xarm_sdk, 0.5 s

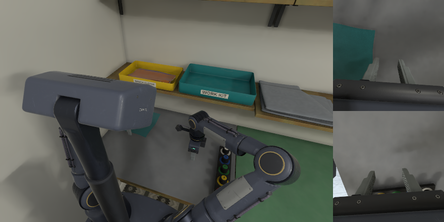R 396 -142 125, 6 0 -100, 100 -1 6, 58. L 459 238 99, 9 0 -100, -100 1 -9, 40. Base. Camera -167 -180 819, 74 24 -62, 32 -95 1
right.set_servo_cartesian([395.7, -142.0, 124.7, 176.7, 0.1, 89.4])
right.set_gripper_position(448)
left.set_servo_cartesian([458.8, 237.8, 99.4, -174.6, 0.0, -90.8])
left.set_gripper_position(311)
base.move(0.0, 0.0, 0.0)

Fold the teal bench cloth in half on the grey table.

right.set_servo_cartesian([395.5, -142.0, 115.2, 176.7, 0.1, 89.4])
left.set_servo_cartesian([458.6, 238.0, 90.8, -174.6, 0.0, -90.8])
